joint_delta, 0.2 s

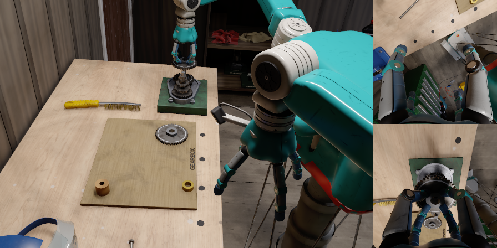R joints 90 119 -94 119 -76 81 82, 296 -524 1032, 0 0 -100, -41 91 0, 29, tips 0 -20 122, 22 0 122, 0 22 122, -20 0 122. L joints 104 69 -67 108 -63 102 -24, 389 229 1182, 0 0 -100, 0 -100 0, 126, tips 0 73 123, 73 0 123, 0 -73 123, -73 0 123. Torso joints 460. Camera 655 617 1628, -26 -76 -59, -96 28 5

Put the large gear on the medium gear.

R495500497502497492501485t500520489i472500483m500472483r527500484 L500501500500500500500500
